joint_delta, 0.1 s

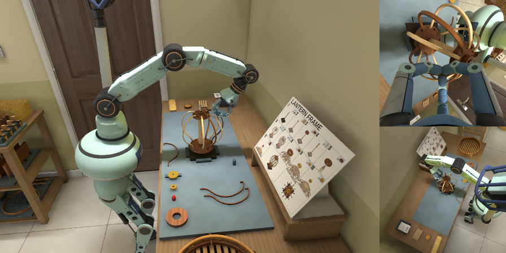R joints 2 48 59 3 106 -152, 489 -4 256, -61 6 -79, -67 48 56, 4, tips 0 -10 131, 7 2 131, -13 6 132. Torso joints 307. Base. Camera 310 -1094 851, 4 85 -52, 100 -7 -5

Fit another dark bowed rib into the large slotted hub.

R500502501500497500496t500503498i493500497m511494492 B500500500
